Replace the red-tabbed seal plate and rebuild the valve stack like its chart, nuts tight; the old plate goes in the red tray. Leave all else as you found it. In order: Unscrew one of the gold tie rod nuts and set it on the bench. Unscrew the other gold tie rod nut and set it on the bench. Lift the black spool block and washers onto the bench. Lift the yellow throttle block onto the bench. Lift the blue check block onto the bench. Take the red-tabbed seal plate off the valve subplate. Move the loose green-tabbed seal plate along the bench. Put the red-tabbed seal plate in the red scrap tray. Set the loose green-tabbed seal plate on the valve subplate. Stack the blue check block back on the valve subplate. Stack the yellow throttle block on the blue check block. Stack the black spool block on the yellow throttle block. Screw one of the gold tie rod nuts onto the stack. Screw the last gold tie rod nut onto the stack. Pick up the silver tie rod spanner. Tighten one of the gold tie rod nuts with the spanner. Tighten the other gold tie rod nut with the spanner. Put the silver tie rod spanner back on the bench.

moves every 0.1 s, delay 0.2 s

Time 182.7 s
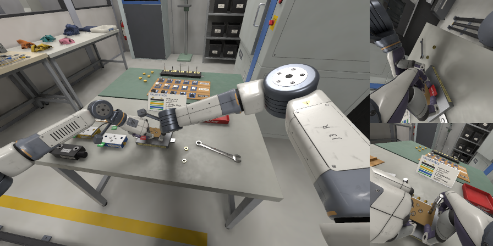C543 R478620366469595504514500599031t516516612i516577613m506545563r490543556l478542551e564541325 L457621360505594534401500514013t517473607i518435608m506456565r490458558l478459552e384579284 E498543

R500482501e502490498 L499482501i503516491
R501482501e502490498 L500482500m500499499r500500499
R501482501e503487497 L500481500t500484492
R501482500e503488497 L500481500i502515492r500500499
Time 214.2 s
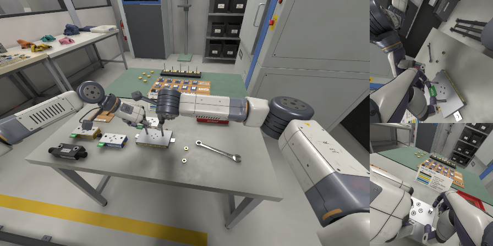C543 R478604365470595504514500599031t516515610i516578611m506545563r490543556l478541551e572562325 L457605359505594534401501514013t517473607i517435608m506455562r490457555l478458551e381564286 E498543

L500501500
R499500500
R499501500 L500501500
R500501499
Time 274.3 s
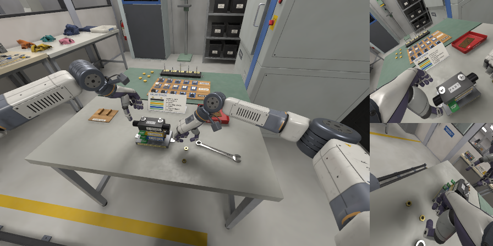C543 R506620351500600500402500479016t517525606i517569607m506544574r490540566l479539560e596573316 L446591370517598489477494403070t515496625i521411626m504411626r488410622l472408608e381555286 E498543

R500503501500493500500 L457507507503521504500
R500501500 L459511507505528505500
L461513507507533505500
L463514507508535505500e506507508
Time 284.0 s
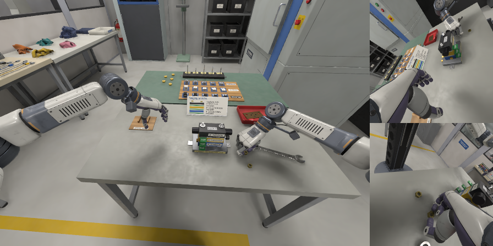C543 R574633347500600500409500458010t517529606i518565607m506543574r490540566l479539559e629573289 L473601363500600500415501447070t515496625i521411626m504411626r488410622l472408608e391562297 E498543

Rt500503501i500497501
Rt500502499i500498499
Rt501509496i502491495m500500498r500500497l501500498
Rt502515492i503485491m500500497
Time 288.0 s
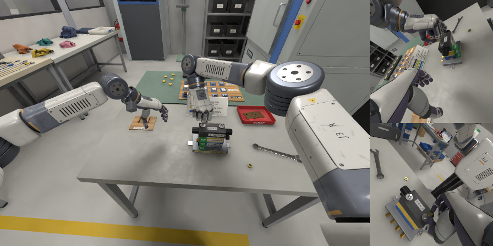C543 R523597361500600500529500404005t518532606i518560608m506545563r490543556l478542551e564540324 L473601363500600500415501447070t515496625i521411626m504411626r488410622l472408608e391562297 E498543

hold
hold
R500502499
R500505498
R500505498
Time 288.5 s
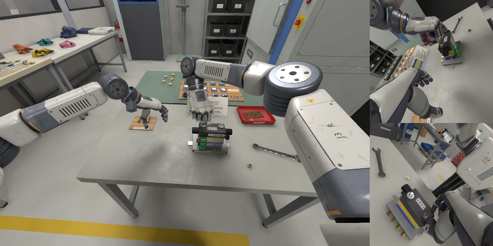C543 R523598361500600500529500404005t518532606i518560608m506545563r490543556l478542551e564540325 L473601363500600500415501447070t515496625i521411626m504411626r488410622l472408608e391562297 E498543

R501503500t500505497i501495498
R500502501
hold
hold
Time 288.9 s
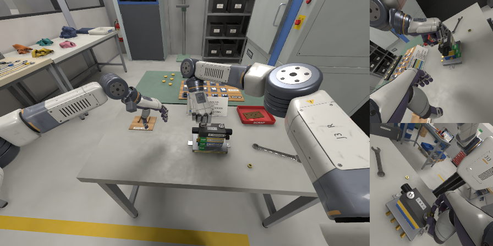C543 R523600361500600500529500404005t518533606i518560608m506545563r490543556l478542551e564541325 L473601363500600500415501447070t515496625i521411626m504411626r488410622l472408608e391562297 E498543

R499500500
R499500499
R499501499
R500501499
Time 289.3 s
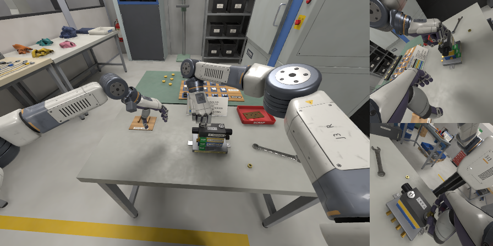C543 R523600361500600500529500404005t518533606i518560608m506545563r490543556l478542551e564541325 L473601363500600500415501447070t515496625i521411626m504411626r488410622l472408608e391562297 E498543

R501501500
hold
hold
R500501500
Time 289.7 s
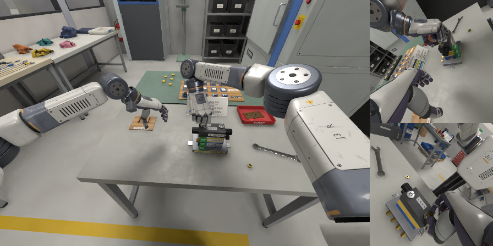C543 R523600360500600500529500404005t518533606i518560608m506545563r490543556l478542551e564541325 L473601363500600500415501447070t515496625i521411626m504411626r488410622l472408608e391562297 E498543

R500502500
R500502500
R500502500
hold
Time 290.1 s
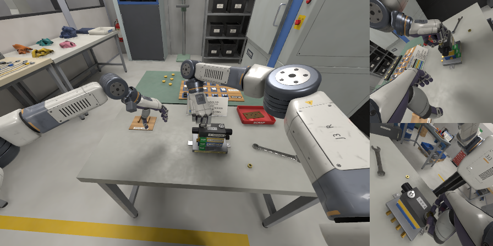C543 R523601361500600500529500404005t518533606i518560608m506545563r490543556l478542551e564541325 L473601363500600500415501447070t515496625i521411626m504411626r488410622l472408608e391562297 E498543

hold
hold
R500501500499500501500t500504498i501496498
hold
R500502500500500500500
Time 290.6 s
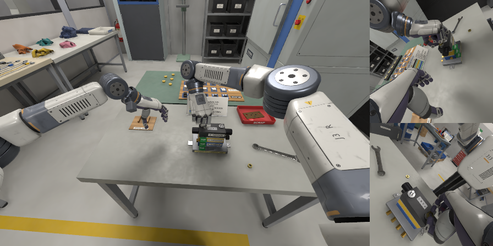C543 R523601361500600500529500404005t518533606i518560608m506545563r490543556l478542551e564542325 L473601363500600500415501447070t515496625i521411626m504411626r488410622l472408608e391562297 E498543

hold
hold
R500502501500516500500t500505498i501495498
R500502501500534500500e518503499
R501502501500547500500
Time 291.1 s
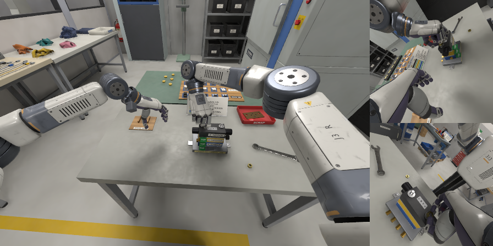C543 R523601361500600500529500404005t518533606i519560608m506545563r490543556l478542551e564542325 L473601363500600500415501447070t515496625i521411626m504411626r488410622l472408608e391562297 E498543

R501502501500554500500e542499494
R501502501500558500500
R501502501500559500500i500494497
R501502501500559501500
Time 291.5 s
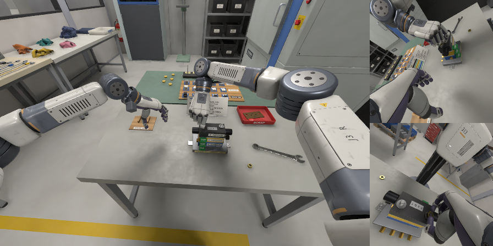C543 R523601361500600500470501405005t518533606i519560608m506545563r490543556l478542551e576542324 L473601363501600500415501447070t515496625i521411626m504411626r488410622l472408608e391562297 E498543

R502502500500559501500
R501502500500558501500t501506497e546485474
R501502500500558501500
R501502500500552501500i501493497e521468478
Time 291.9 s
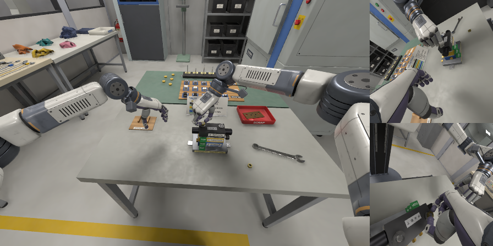C543 R523601362501600500408501460005t517533606i518561608m506545563r490543556l478542551e598541316 L473601363501600500415501447070t515496625i521411626m504411626r488410622l472408608e391562297 E498543

R501502499500543501500
R500502499500538500500t501507497e489451487
R500502499500531500500
R500502499500524500500
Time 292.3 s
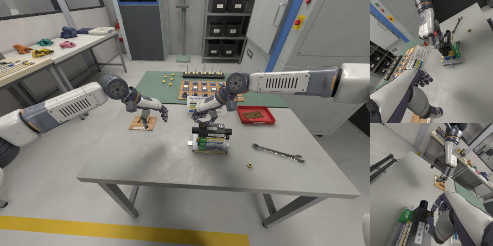C543 R524602362500600500408500539005t518533606i518561608m506545563r490543556l478542551e606523306 L473601363500600500415501447070t515496625i521411626m504411626r488410622l472408608e391562297 E498543

R500502499500521500500
R501502499500520500500e473470494
R501502499499520500500e485486497
R501502499499520500500e492494499
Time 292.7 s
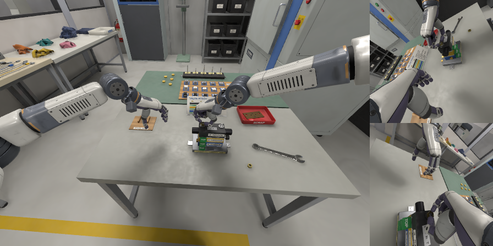C543 R524602362500600500427500568005t517533606i518561608m506545563r490543556l478542551e594507303 L473601363500600500415501447070t515496625i521411626m504411626r488410622l472408608e391562297 E498543

R500502499500524499500e498502503
R500502499500529499500e507514507
R500502499500531500500e509521511
R500502499500535500500e498517513
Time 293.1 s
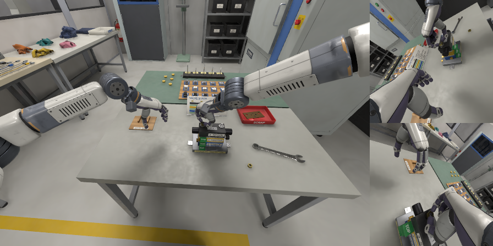C543 R524601362500600499448501585005t517533606i518561608m506545563r490543556l478542551e593506303 L473601363500600500415501447070t515496625i521411626m504411626r488410622l472408608e391562297 E498543

R500502499500545500500e489522519
R500502499500553500500e475519522
R500502499500557500500
R500501499500558499500t501506498
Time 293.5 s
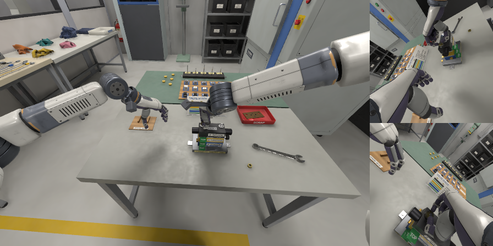C543 R524601361499600499508501600005t518533606i518561608m506545563r490543556l478542551e590515311 L473601363500600500415501447070t515496625i521411626m504411626r488410622l472408608e391562297 E498543

R499501499500559499500e451507516
R499501499500558499500e460519517
R499502499500558499500
R499502500499556500500t501505498i501494497
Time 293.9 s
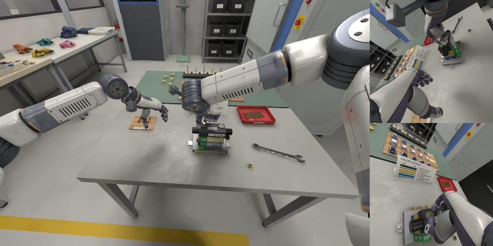C543 R524601361499600500579500561005t517533606i518561608m506545563r490543556l478542551e573519318 L473601363500600500415501447070t515496625i521411626m504411626r488410622l472408608e392562297 E498543

R499502500499550500500e473514507
R499501500500539500500t501503499i501496498
R499501500500522499500t500501500i500499500
Rt500498500i500502500
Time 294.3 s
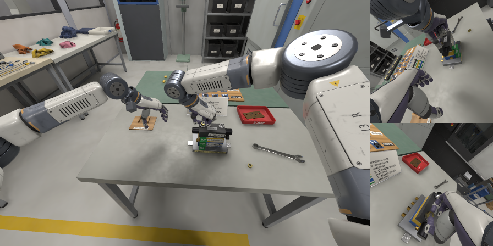C543 R524602360499600500600501490005t517533606i518560608m506545563r490543556l478542551e562526321 L473601363500600500415501447070t515496625i521411626m504411626r488410622l472408608e391562297 E498543

R500501500500499500500t500496501i499504500
R500501500500493500500t500493501i499507500m500500501r500500501l500500501
R500500500500481500500m500499505r500498504l500499504
R501500500500467500500t500497500m500498507r500499503l500499503
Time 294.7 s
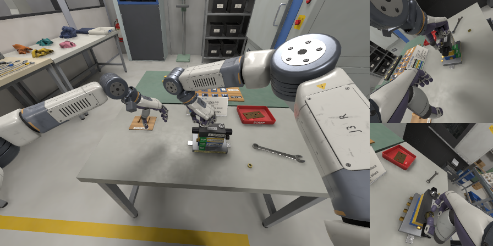C543 R524602360500600500598500480009t517530607i518563608m506545563r490543556l478542551e562527321 L473601363500600500415501447070t515496625i521411626m504411626r488410622l472408608e391562297 E498543

R502499500500454501500m500498508r500498506l501498505e522482492
R501500500500445501500m500500506r500499505l500500503e535488492
R501500501500442500500m500500504r500500504l500500503
R501500501500443500500m500500503r500500502l500500502
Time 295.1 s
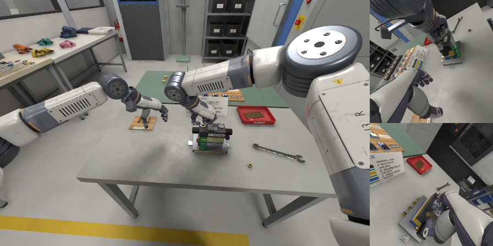C543 R524602361500600500595501533015t517526607i517568608m506543570r490541561l478540556e571522319 L473601363501600500415501447070t515496625i521411626m504411626r488410622l472408608e391562297 E498543

R501499501500443500500r500500502
R500500501500443501500e551502483
R500500501500443501500r500500502l501500501
R501500501500445501500e545509481
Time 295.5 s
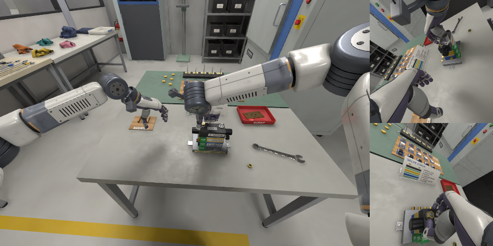C543 R524602361500600499538501593015t517526607i517568608m506543574r490541565l478540558e591521314 L473601363501600500415501447070t515496625i521411626m504411626r488410622l472408608e391562297 E498543

R501501501500450501500
R500500502500456501500l500499501
R500501502500461501500e518507491
R500500502500465501500
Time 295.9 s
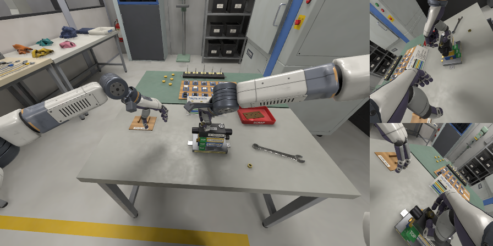C543 R524602361500600499463501593015t517526607i517568608m506543574r490541566l479540559e606525307 L473601363500600500415501447070t515496625i521411626m504411626r488410622l472408608e391562297 E498543

R500500502500468501500
R500500501500469500500e507517501
R500501501500467500500
R499500501500465500500
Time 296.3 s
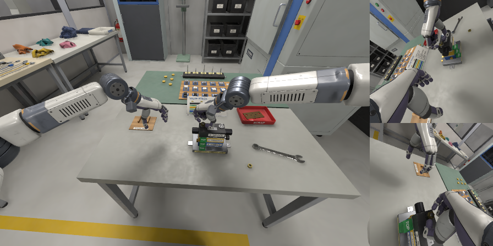C543 R524602361500600499426500567015t517526607i517568608m506543574r490541566l478539560e610528306 L473601363500600500415501447070t515496625i521411626m504411626r488410622l472408608e391562297 E498543

R500500500500464501500
R500500500500459500500e488526514
R499501500500452500500
R497500500500446500500e464518524
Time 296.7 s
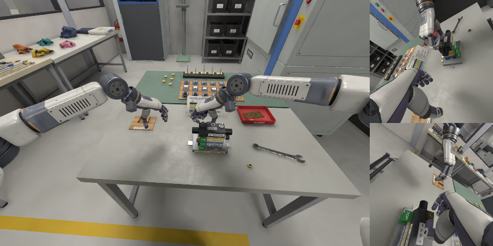C543 R524602362500600499402500517015t517526607i517568608m506543574r490541566l478539560e609542310 L473601363500600500415501447070t515496625i521411626m504411626r488410622l472408608e391562297 E498543

R498501499500443501500
R499500499501442500500e449507524
R500501499501441500500
R499499499500442499500e444499516
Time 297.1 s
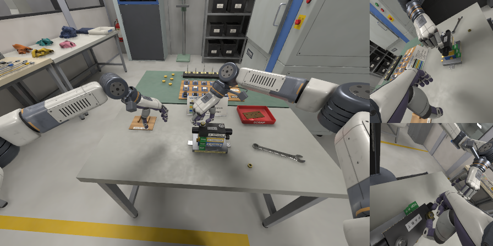C543 R523602361499600499418499443015t517526607i517568608m506543574r490541566l478539560e592549320 L473600363500600500415500447070t515496625i521411626m504411626r488410622l472408608e391562297 E498543

R499500499500442499500
R500500499501445499500t500505500i501494500
R501501499501451499500e465488504
R501500501501465498500i501494500e476481500
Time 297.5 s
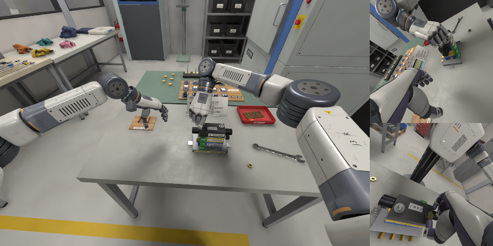C543 R523602361498600499488499401015t517526607i517568608m506543574r490541566l478539560e571550325 L473601363500600500415501447070t515496625i521411626m504411626r488410622l472408608e391562297 E498543

R501499501501483498500i500496500
Rt500501500
Rt500502500
Ri500499499
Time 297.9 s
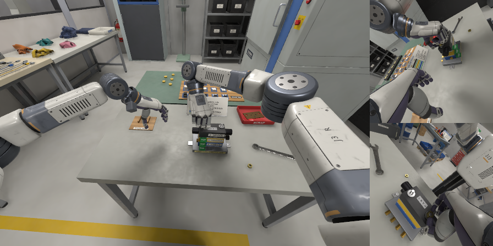C543 R523602361499600499529500404006t517531607i518561608m506543574r490541566l478539560e565545325 L473601363500600500415501447070t515496625i521411626m504411626r488410622l472408608e392562297 E498543

R500500500500507500500t501505497i502493496m500500499r500500499l500500499
R500500501500522500500t501510494i502488493m500500497r500500497l501500497
R501500501500538500500t501510494i502487493e522501498
R501500502500550500500t501510495i502488494m500500497r500500497l501501497
